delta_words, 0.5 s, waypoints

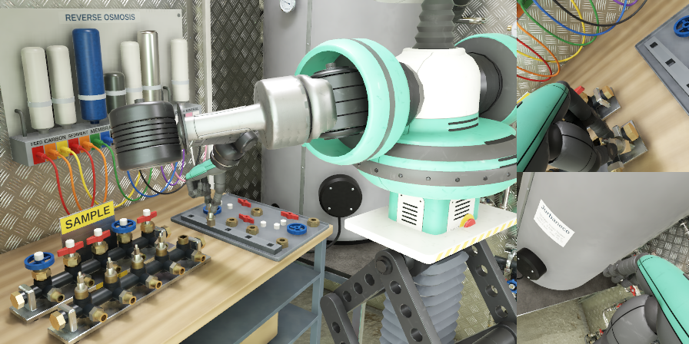R 449 111 1272, 0 100 -1, -13 1 99, 96, tips 15 -12 123, 21 106 124, 4 106 125, -13 107 122, -28 104 102. L -112 446 1055, 0 100 -1, 81 0 -59, 0, tips 14 -33 125, 18 -50 125, 7 -44 65, -10 -40 58, -21 -40 53. Base. Camera 597, 0 32 95, 100 -1 0

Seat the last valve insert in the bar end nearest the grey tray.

R right 0 L left 62 down 7 near 24 ccw 1t504482495i501510496m500499497r500499498l500499499 B500500500
